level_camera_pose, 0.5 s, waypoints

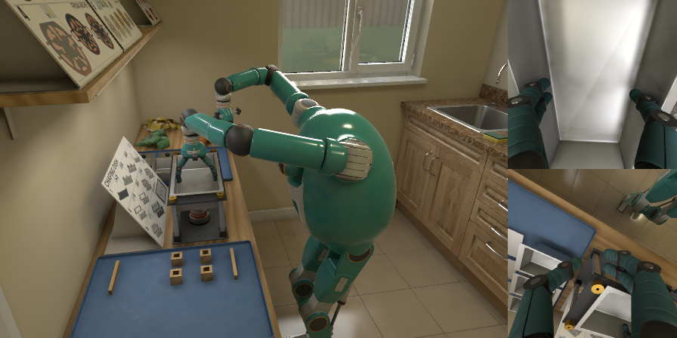R -130 573 1485, 0 100 -1, 65 0 -76, 31, tips 0 -24 145, 12 24 146, -12 23 146. L -226 626 1231, 1 100 0, -99 1 -16, 117, tips 0 65 146, 12 -69 147, -12 -69 147. Base. Camera 775, -1 43 90, 100 1 0
R467643621500600499565500424031t500500500i500500500m500500500 L444656558501600500401501484117t500500500i500500500m500500500 B500500500

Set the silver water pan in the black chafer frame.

R468643621500600499565500424031t500499500 L444658558501600500401501484126t500526488i500477489m500478489
